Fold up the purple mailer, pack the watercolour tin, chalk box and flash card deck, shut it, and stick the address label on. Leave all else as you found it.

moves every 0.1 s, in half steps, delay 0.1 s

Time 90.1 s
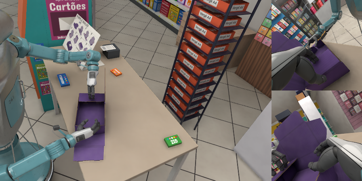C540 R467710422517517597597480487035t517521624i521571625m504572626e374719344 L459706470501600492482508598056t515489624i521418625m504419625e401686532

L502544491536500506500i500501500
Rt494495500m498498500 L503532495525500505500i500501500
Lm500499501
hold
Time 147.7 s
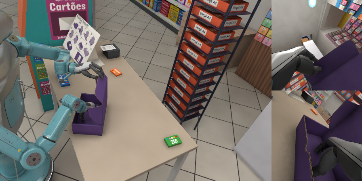C540 R459725443501600501566499575057t513508624i520579625m504580625e413707366 L473663457587546480454589500000t515459624i520446625m501448625e402684534

Rt503506500i501502500 L492524501500498457500e465544498
L494528503500498457500t504466481e467544496
Rt503505501 L498538502501500461500e470542491
L505550503500500467500e477536486
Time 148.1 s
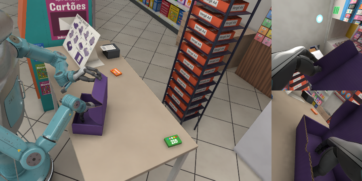C540 R459725443501600501566499575057t513508624i521580625m504581625e413707367 L471666457596522481478598500000t515459624i520446625m501448625e394693534

Ri500502501 L511560502499500476500e485528485
L518562501501500484500t504468483i499524487m504514492
Rt503505500 L519544503500498498500
Rt503506500i501502500 L511514502499498514500
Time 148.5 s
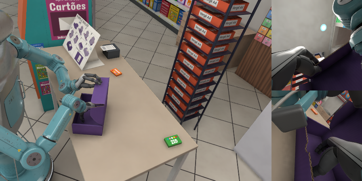C540 R459725443501600501566499575058t512508624i520579625m504581625e414708367 L472675457598501480499600500000t514459624i520448625m502446625e391699531

Rt503507500i501501500 L505488503499500527500t504466482i499521489
Ri501502500 L500472502501500536500
Rt503506500 L498474502500500533500
Rt503505501 L500486502499500518500
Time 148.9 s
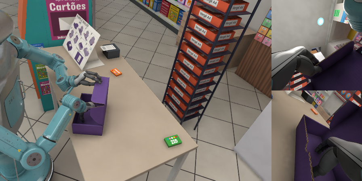C540 R459725443500600501566499575058t513508624i521580625m504581625e414708367 L471671457596519481481598500000t514459624i520448624m503447624e391698532

hold
L504504501
hold
Rt503508500i500500501m500499500 Lt502473487i499516492m501510495
Rt503509500 Lt501490497i500506498m501503499
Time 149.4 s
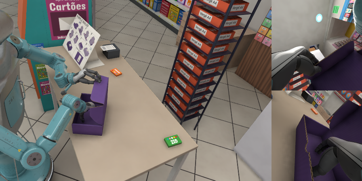C540 R459725443500600500566500575058t513508624i521580625m504581625e414708367 L471670457595523481476597500000t514459624i520448624m503447625e392696533

Lt500501500i498499500m500499500
Lt499501500
Rt503507500 Lt499501500i499498500m500498500
Ri501501500m500501500 Lt500502500i500498500m500498500
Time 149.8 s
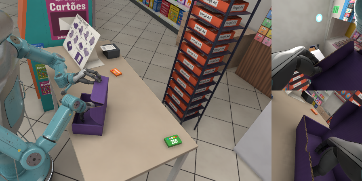C540 R459725443501600501566499575057t512508624i520579625m504581625e414708366 L471670457595523481476597500000t515461624i521446625m503446625e392697533

Rt503506500i501502500 Lt500506500i500495500m500494500
Lt500511500i500488500m500488500
Rt503505501 Lt501509500i500487499m501488499
Rm500501501 Li501489499
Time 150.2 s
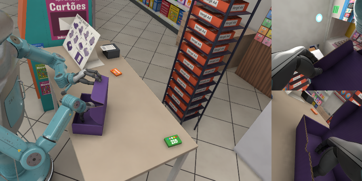C540 R459725443501600501566499575058t513508623i521580625m504581625e414708366 L471670457595523481476597500013t514467625i520439625m503438625e392697533

L504502501i501494499m501499500
Li501500501
L504500501501500504500i500504501m500503501
Rt502506500 L502492502501500516500i500505501m500503501
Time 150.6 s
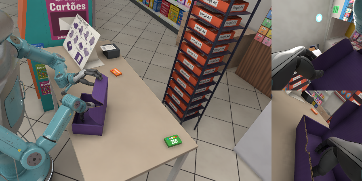C540 R459725443500600500566499575058t513508624i521579625m504581625e414708367 L471670457595523481476597500027t515472624i521428625m504431625e392697533

L500484502500500531500m500503500e524468508
L500480500499500537500i500502500e532458506
L500480500499500539500e535456502
L498480500499500539500m500499500
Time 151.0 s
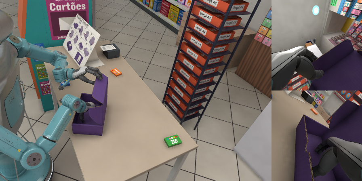C540 R459725443501600501566499575058t513508624i521579625m504581625e413707367 L471668457590540481459591499024t515472624i521433626m504434626e396691534

Rt502505501 L494478501502500540500m500499500
L492478500502502540500
L492478500500502541500
L496476501499502539500
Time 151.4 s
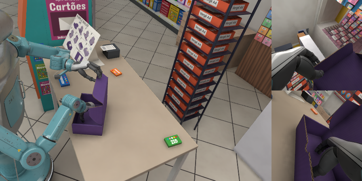C540 R459725443501600501566499575058t513508624i521579625m504581625e413707367 L469664457577560481439579500024t515472624i521433625m504434625e404682533

Rt503506500 L498474500501502538500
Rm500501500 L502472500502504540500e534442485
L506470501502506540500
L511466502501508538500
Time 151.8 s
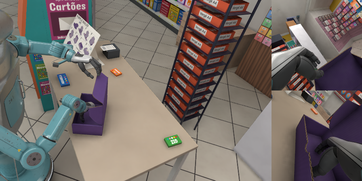C540 R459725443501600501566499575058t513508624i521579625m504581625e413707367 L466658457554582480417556502024t515472624i521433625m504433625e411671529

L510470500500508535500
Rt502505501 L508482500500506522500
L504494501
hold
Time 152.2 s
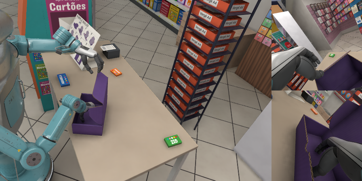C540 R459725443501600501566499575058t513508624i521580625m504581625e413707367 L467652457533592479407535507024t515472624i521433625m504433625e415662526

hold
Rt503507500i500501500
R498512498 L494500522500498502500t500506500i500495500m500495500
R498476498t502504501i500503501m500502501 L476490557501494506500t500511500i500489500m500489500
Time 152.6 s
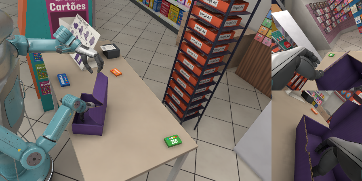C540 R459725443500600500566500575058t513508624i521580625m504582625e414707367 L466652457533592479406535507024t515473624i521433625m504433625e415662526

R500436500t502499501i500504501m500503501 L461484587501492508500t500516500i500485500m500485500
R500404502t500496500i500504500e549452503 L453482596504490509500t500517500i500483500m500483500e458482567
R493402497m500502500e553446498 L453490596504490509500t500518500i500483500m500483500e441472578
R485412486 L457494596504490509500t500514500i500487500m500487500e435476577
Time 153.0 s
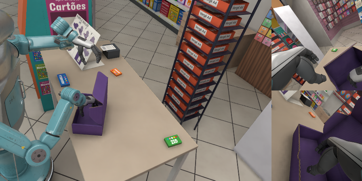C540 R459711443500600500566500575060t515510625i521584625m504585625e419703368 L458649475529594482404530502060t515490625i521415626m504415626e409660536

R466434470500498500500t500499500 L455498596504492509500e425478575
R443466448500494500500 L455500596504492509500e414478573
R437490424e482506426 L455500596504490509500
R446500408500494502500e477498401 L455500596504490509500
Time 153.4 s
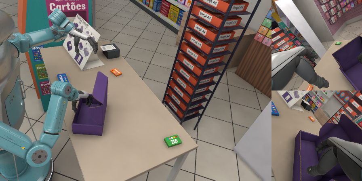C540 R450700435500600501564499577062t515508624i521585625m504585625e423698364 L449649495524596486403524496082t515502625i521405626m504405626e394655552

R465502399498494502500e470494394 L455504596504492509500
R482504395498494502500 L455510596504492509500
R496504393498494502500 L460526589504490509500
R502504390500494500500 L465552576504488511500
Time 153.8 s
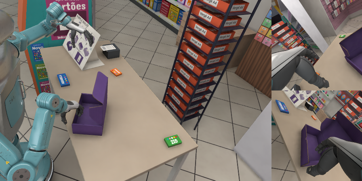C540 R444700415500600501561500579062t515508624i521585625m504585625e417697343 L439650516519598490402518490082t515502625i521405626m504405626e374653563

R508502393500494500500 L474578558504488511500
R519498395498494500500 L481594540504490509500
R531494396498494500500e451470434 L487602529504490509500
R540490401498494502500 L488604525503492507500
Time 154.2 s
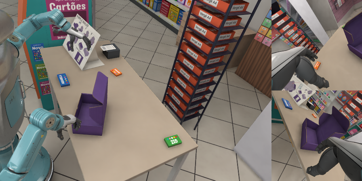C540 R446699392500600501558499582062t515508624i521585625m504585625e404692323 L434667527512599494402511483082t515502625i521405626m504405626e351650567

R547488406500494502500 L488604525503492507500
R552486407500496500500 L489604527503490507500
R541490427 L489604527504490509500
R522496463498498500500 L489606527504490509500
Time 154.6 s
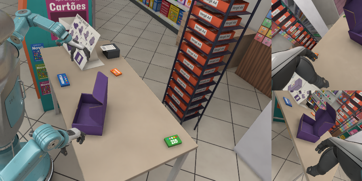C540 R456696372500600501555499584062t515508624i521585625m504585625e397686314 L431689532507600497403506477082t515502625i521405626m504405626e341643566

L489604527503490507500
L489604527503492507500
L492582520503494506500
L496542509501496504500
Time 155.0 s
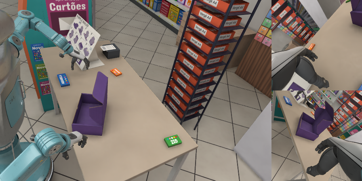C540 R457696370499600500554500584062t515508624i521585625m504585625e397685313 L428710538501600499404500471082t515502625i521405626m504405626e342645566

hold
hold
L500498500
B500499501
B497491507
